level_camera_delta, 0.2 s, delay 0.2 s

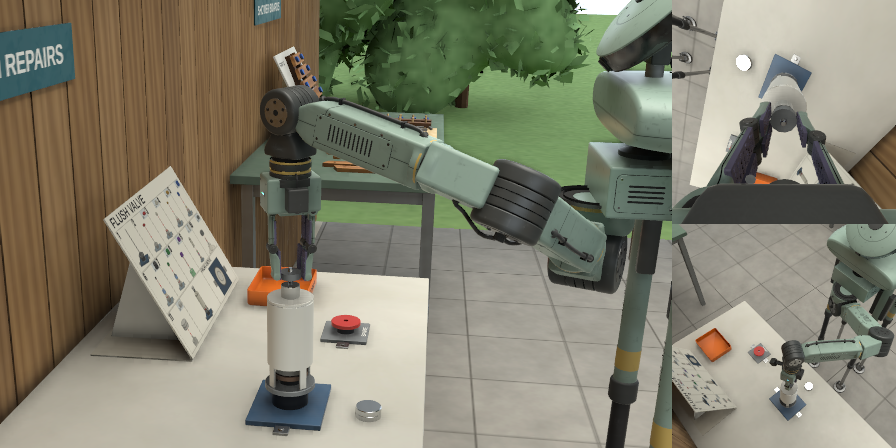R -63 446 1243, 0 100 0, -95 0 -31, 32. Base. Camera 691, 1 29 96, 100 -2 0

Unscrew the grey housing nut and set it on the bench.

R521460509500508500489 B500500500
